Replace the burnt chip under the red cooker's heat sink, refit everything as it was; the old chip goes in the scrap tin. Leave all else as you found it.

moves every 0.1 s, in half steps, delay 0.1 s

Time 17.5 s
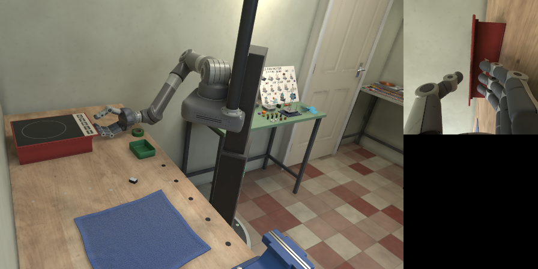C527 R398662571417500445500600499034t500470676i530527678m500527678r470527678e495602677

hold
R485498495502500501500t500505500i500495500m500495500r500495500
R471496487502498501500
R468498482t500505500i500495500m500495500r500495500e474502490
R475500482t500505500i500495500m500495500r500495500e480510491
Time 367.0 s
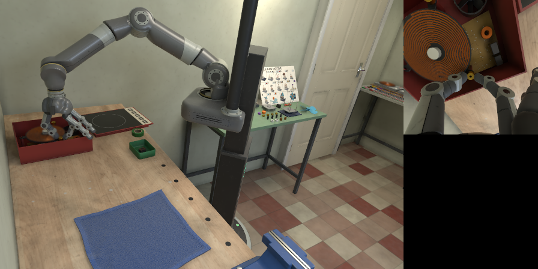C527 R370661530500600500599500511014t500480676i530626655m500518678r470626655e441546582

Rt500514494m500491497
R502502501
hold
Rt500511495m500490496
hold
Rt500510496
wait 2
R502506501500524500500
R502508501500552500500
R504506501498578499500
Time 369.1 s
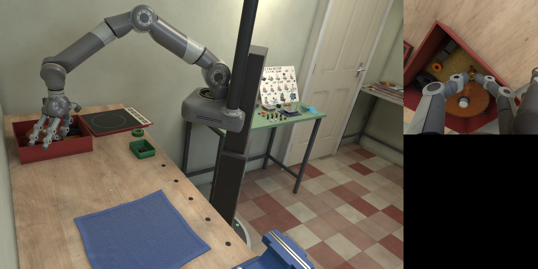C527 R370661531500600500464500407010t500485675i530626655m500518677r470626655e446541570

R501506498500608500500
R499506497500608500500
R499506497500608500500
R499506497500606500500
R498506499500606500500
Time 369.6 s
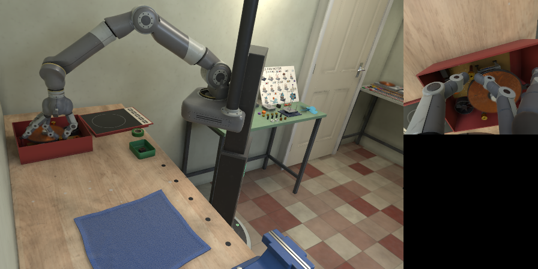C527 R371661530500600500402500483010t500485675i530626655m500518677r470626655e448540562

R498506499500608500500
R498506499500608500500
R498506499500608500500
R497506501502608501500
R499506502502608501500
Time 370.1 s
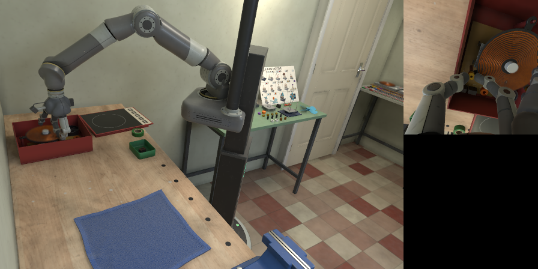C527 R370661530501600500434501575010t500485675i530626655m500518677r470626655e451540553

R499506502500608500500
R499506502500608500500
R499506502502608501500
R499506502502608501500
R501506503500608500500
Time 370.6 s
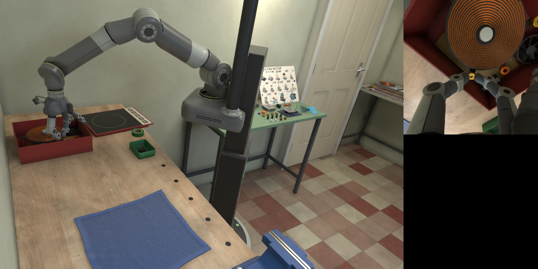C527 R370661530500600500521500598010t500485675i530626655m500518677r470626655e455542544

R501506503500608500500
R501506503501606498500
R501506503501608498500
R501506503500608500500
R504504501502592501500
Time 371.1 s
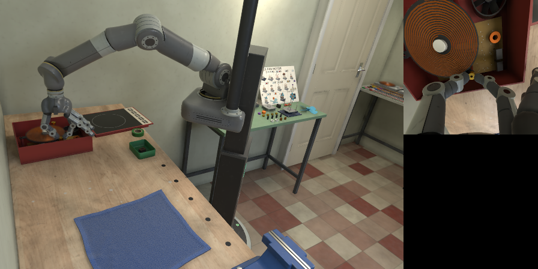C527 R370661530500600499597500522010t500485675i530626655m500518677r470626655e458547534

R504506501503572499500e510526467
R502506501501546498500e510524472
hold
hold
Rt500501499m500501500
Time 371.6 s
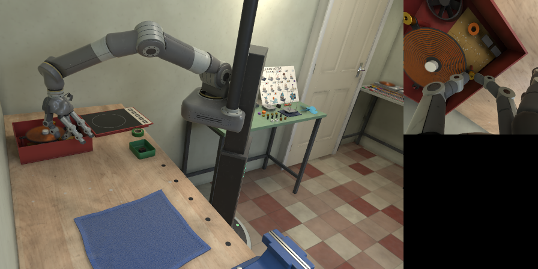C527 R370661530500600500597500477009t500485675i530626655m500517677r470626655e460552527

Rt500494499m500504500
Rt500495498m500505500
Rt500495498
R502502501t500493499m500501500
Rt500494501m500498500
Rt500498502
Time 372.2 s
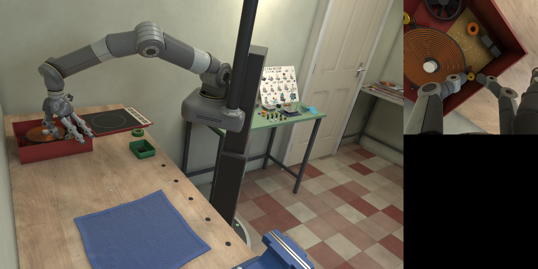C527 R370662530500600500597500477020t500479673i530626655m500522677r470626655e460552527

Rt500502503m500498500
Rt500504503
Rt500504502m500499500
Rt500506501
Rt500506499
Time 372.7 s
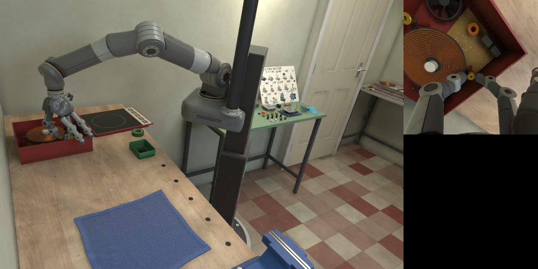C527 R370661530500600500597500477018t500478676i530626655m500520677r470626655e460552527

R503502499500498500500t500504498
R503484499500484500500t500501497
R502462501499470497500t500495498
R501452503498468499500
R499458502500472500500t500495501m500501500
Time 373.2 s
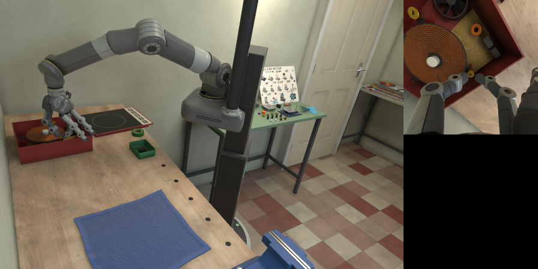C527 R370657530500600500599500489014t500482674i530626655m500519677r470626655e461549529

R500478500500482500500t500498502
Rm500501501
R499500502
hold
hold
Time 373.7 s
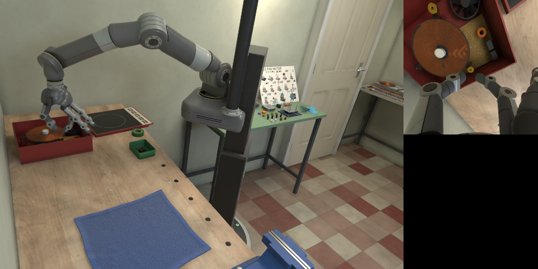C527 R370652530500600500600500503020t500477676i530626655m500521678r470626655e462545531

Rt500490504i500495505m500510503r500495505
Rt500468508i500484513m500529506r500484513
Rt500444504i500472519m500553504r500472519
Rt500444498i500474517m500554499r500471518
Rt500455492i500478511m500539494r500478511
Rm500523494
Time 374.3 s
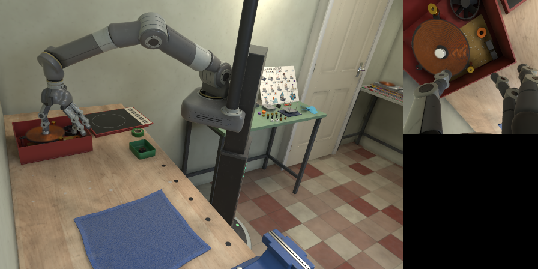C527 R370652530500600500600500503112t500432683i530603673m500568684r470602673e462545531

Rt500487495r500495502
Rt500494498m500506498
R500496500t500502499i500495500m500497499r500494500
R499476502501500498500t500512500i500487500m500489499r500487500
R503456510501498498500i500488500m500489500r500488500
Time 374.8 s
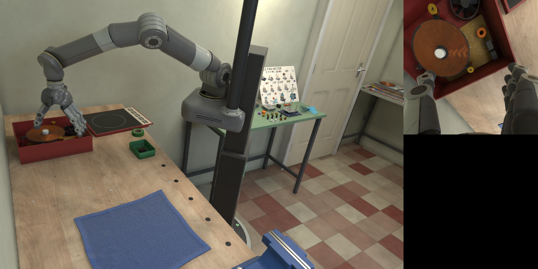C527 R370652530500600500600500503152t500407676i530590678m500590678r470591678e462545531

R511456540496494492500t500511500i500488500m500489500r500488500
R520466573493490485500t500508500i500488500m500489500r500488500
R524478592490486479500t500506500i500488500m500489500r500488500
R529488596489484479500t500506500i500488500m500489500r500488500
R533494595484484479500t500506499i500488500m500489500r500488500
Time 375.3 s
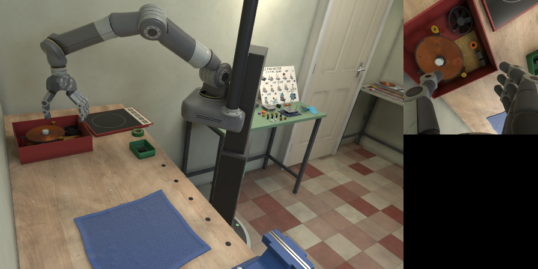C527 R374642544510599496599491511123t500424677i530569678m500570678r470569678e460538540

R536492594482484480500t500508499i500488500m500489500r500488500
R540492594479486482500t500509499i500488500m500489500r500488500
R546492589476486485500t500510500i500488500m500489500r500488500
R549492588473486488500t500510500i500488500m500488500r500488500
R553496588470486489500t500511500i500488500m500488500r500488500
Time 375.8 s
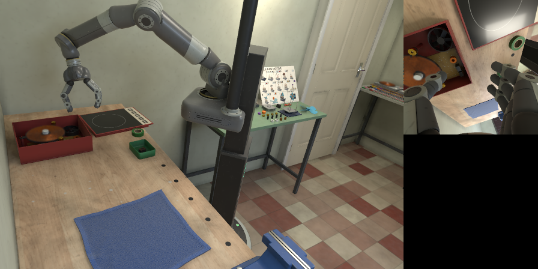C527 R384640567526595483594479526099t500433676i530553678m500556678r470553678e453533560

R555506584467488492500t500511500i500488500m500488500r500488500
R558516579463488495500t500511500i500488500m500488500r500488500
R557520572460490498500t500511500i500488500m500488500r500488500
R556518567461494503500t500512500i500495500m500487500r500495500
R554516562462496510500t500512500i500495500m500494500r500495500
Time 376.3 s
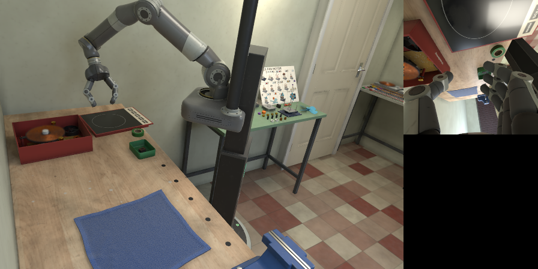C527 R401641591536582455588486545064t500449676i530534678m500537678r470534678e450532584

R552514555463498514500t500512500i500496500m500495500r500496500
R548512549463500514500t500512500
R546510549464500517500t500501500i500499500r500499500
R543508546466502522500t500504499i500497499m500496499r500497499
R540506542470506525500t500504500i500499500m500499500r500499500
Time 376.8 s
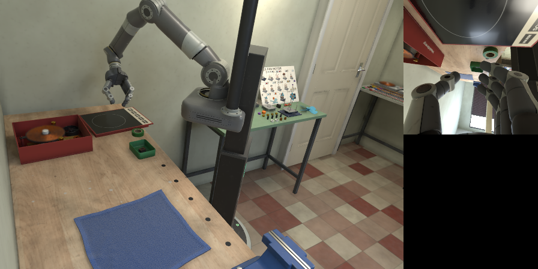C527 R415645606527565429587515547041t500464676i530528678m500528678r470528678e452534607

R539506540471508526500r500500501
R535506538473510528500t500505500i500501500r500501500
R533504538476512530500i500499500m500499500r500499500
R533504538478512530500t500503500i500501500m500501500r500500499
R532504535480514531500
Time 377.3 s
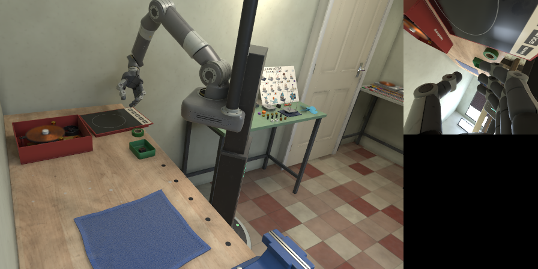C527 R424646616506548412582548532035t500469676i530527678m500527678r470527678e459536628

R529506536484516532500t500501500i500501500m500501500r500501500
R527506536486516533500
R526508535488518534500
R525516537491520535500
R527522536494522534500
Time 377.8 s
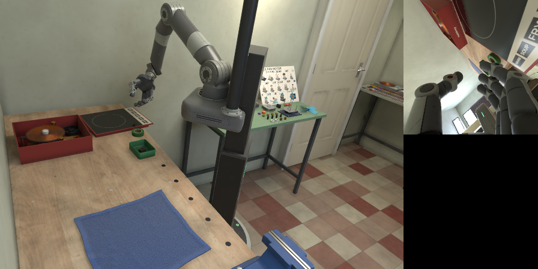C527 R432647626479531407564576511034t500470676i530528678m500528678r470528678e471540647

R527524537494522534500
R527528537497522533500
R524532539501526532500
R527534537504526531500
R527538537504526531500
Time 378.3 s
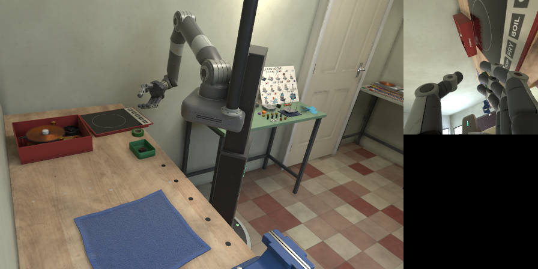C527 R438654637452516414537593497034t500470676i530528678m500528678r470528678e485551664

R526542539506528530500
R528546540509530529500
R529548538509530527500
R516558525509524522500
R504566512507518515500
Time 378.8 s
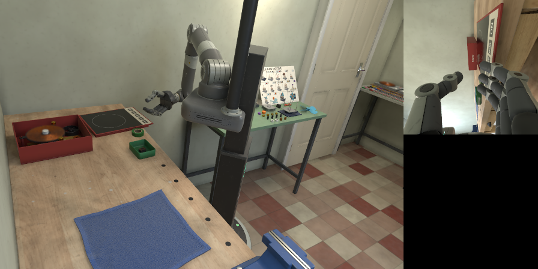C527 R445666648428503431507600497034t500470676i530528678m500528678r470528678e503567677

R490556498504510508500
R488540493
R492522493503502499500
hold
hold
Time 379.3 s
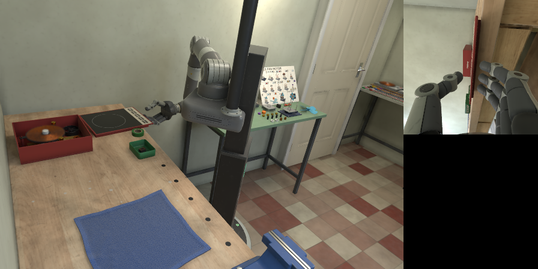C527 R444679649422500438499600500034t500470676i530528678m500528678r470528678e507581680

hold
R488500493498500499500t500504500i500496500m500495500r500496500
R476502485t500510500i500490500r500490500
R475502482t500505500m500495500r500494500
R478500484501500498500t500505500i500495500m500494500r500495500e473496492
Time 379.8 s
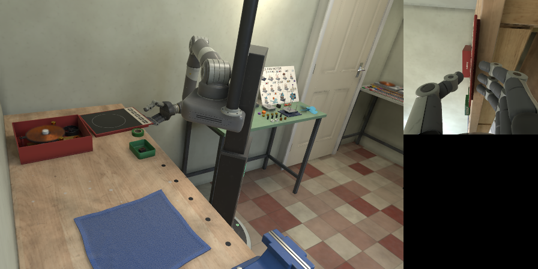C527 R441679647422500438500600500028t500473676i530524678m500525678r470524678e505581680

R480500484t500504500i500497500m500494500r500497500
R480500484t500502500i500499500m500499500r500499500
R486500486t500507498i500496499m500498499r500497499
R490498492t500503499i500499500m500498499r500499500
R491498495t500507498i500497499m500495499r500497499
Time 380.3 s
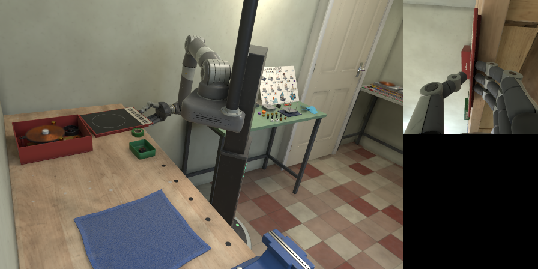C527 R436679643422501438500600500017t500479676i530518678m500519678r470519678e499581678

R493500495t500500501i500500501m500499500r500500501
Rt500498501i500501500
Ri500502501m500501501
hold
hold
Rt500504500i500495500m500495500r500494500
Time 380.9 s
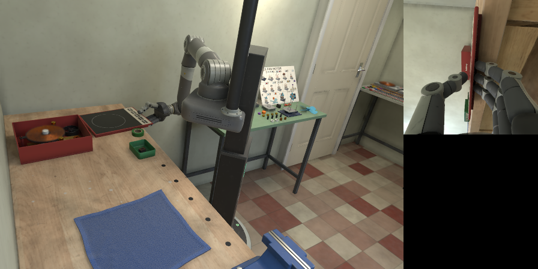C527 R435679642422501438500600500013t500481676i530517678m500518678r470518678e498581678

hold
Ri500494500m500494500r500494500
Rt500505500i500500499m500500499r500499499
hold
Rt500504500
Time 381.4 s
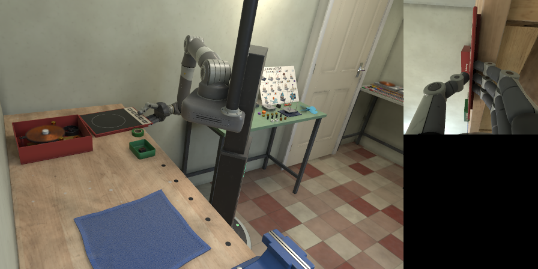C527 R435679642422501438501600500006t500486676i530515679m500515679r470515679e498581678

Rt500505500
Rt500511495i500493498m500493498r500492497
Rt500522488i500486495m500486495r500485494
Rt500530480i500480492m500480492r500479491
Rt500530481i500481492
Ri500480492r500479491
hold
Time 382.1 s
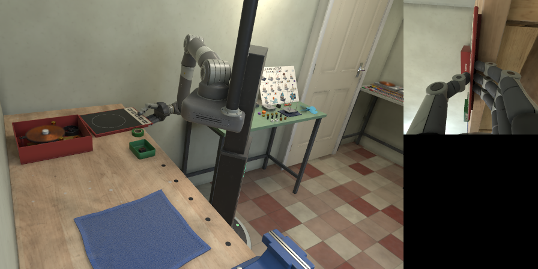C527 R435679642422502438501600501003t500489675i530515678m500515678r470515679e498580678

hold
R500480500496500505500
R501460498493500508500
R500434500492500510500
R500418500
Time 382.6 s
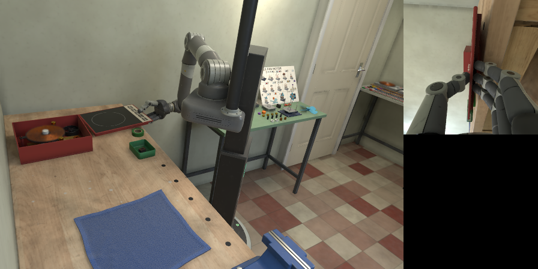C527 R435674642422500438500600499004t500489675i530516678m500516678r470515679e499577678

R500410500495498509500
R501410498493498508500
R500428500
R498450499495500507500
R498476499
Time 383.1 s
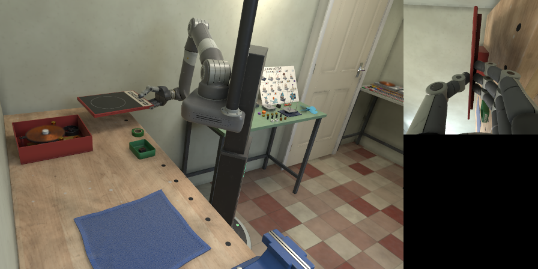C527 R435652642422497438498600498004t500489675i530516678m500516678r470515679e502558674

R500492500
hold
hold
R487498478
R474496454
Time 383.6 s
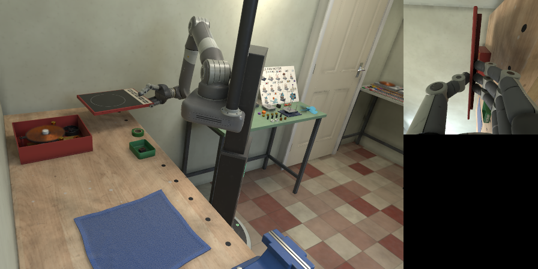C527 R435650642422496438497600498004t500489675i530516678m500516678r470515679e503556673

R459494432499502504500
R451494418
R448494411499502504500
R446494408499502502500
R446492408499502502500
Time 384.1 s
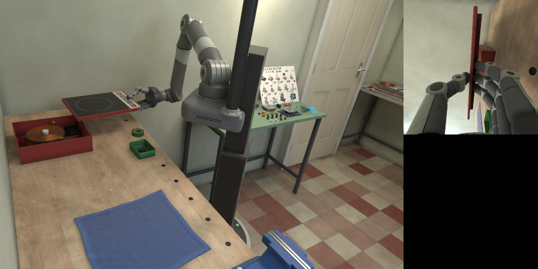C527 R423649623421497439497600499004t500489675i530516678m500516678r470515679e492554669

R446492408501502504500
R446492410501502504500
R446494410499502502500
R446494410499504502500
R446492408
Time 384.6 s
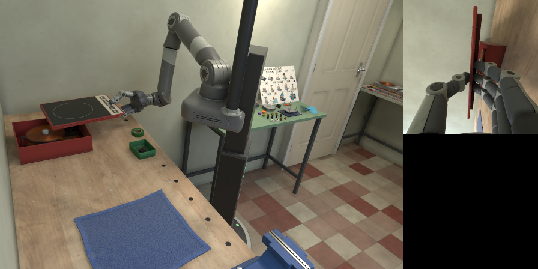C527 R406648596419499441498600501004t500489675i530516679m500516678r470515679e477553660

R446492408501502503500
R446492410501502503500
R447494412
R452496421499502504500
R468508448
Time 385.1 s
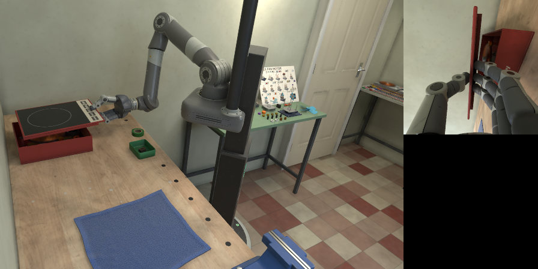C527 R391647571418501442499600504004t500489675i530516679m500516678r470515679e461555647

R484520475499502504500
R493514491
hold
R500496500
R502496501496500505500
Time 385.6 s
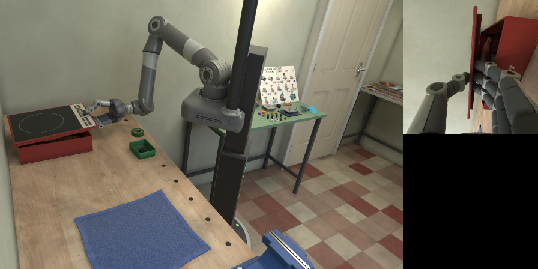C527 R388650565418502443499600505004t500489675i530516679m500516678r470515679e456559643

R499498502495500507500
hold
hold
hold
R502496501496500505500
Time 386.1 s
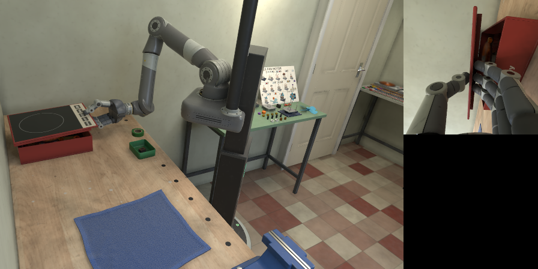C527 R388650565418500443498600504004t500489675i530516679m500516678r470515679e456560644

R502502501
R504510501
R504514501
R501514503498500506500
R499512504
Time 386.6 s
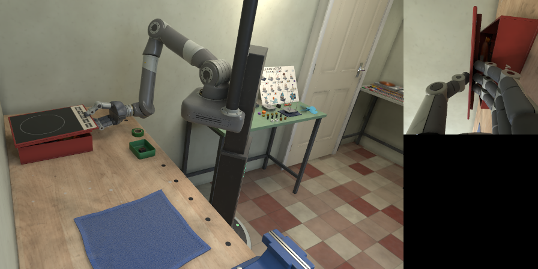C527 R388653566418500443498600504004t500489675i530516679m500516678r470515679e455563644

R497506508496500505500
R497502508493500502500
R502506507491500501500
R505510504491500501500
R505508504
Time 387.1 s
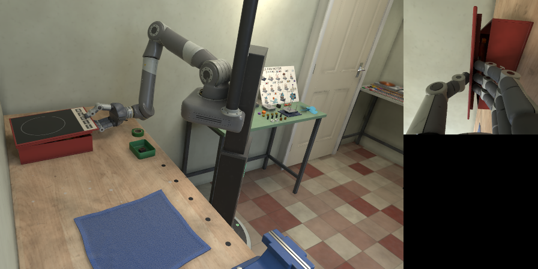C527 R388656567418499443499600501004t500489675i530516679m500516678r470515679e455566645

R504506501497500503500
R504510499
R503512499499500504500
R502514501499500502500
R502512501
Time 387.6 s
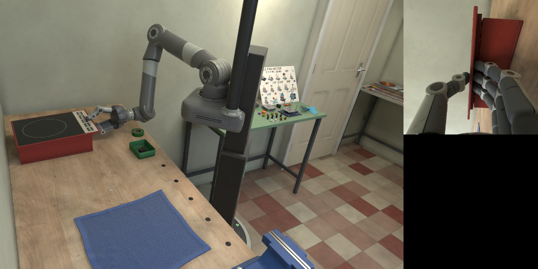C527 R389659567417500444500600500004t500489675i530516679m500516678r470515679e454569646

R502512501
R502510501
hold
hold
R502500501501500498500t500523487i500485494m500485494r500484494
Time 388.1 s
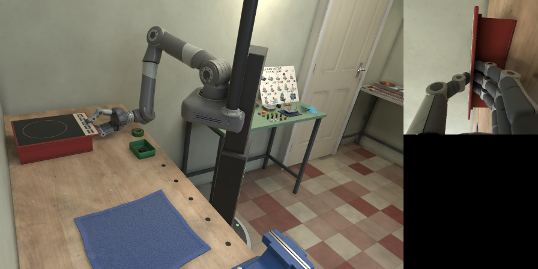C527 R389662567417500444500600500003t500489675i530515679m500515678r470515679e454572646

Rt500508496i500495498m500495498r500495498
Rt500499500i500501500m500501500r500501500
R502502501499500502500t500498500i500503500m500503500r500503500
Rt500497500i500504500m500504500r500504500
Rt500496500i500505500m500505500r500505500
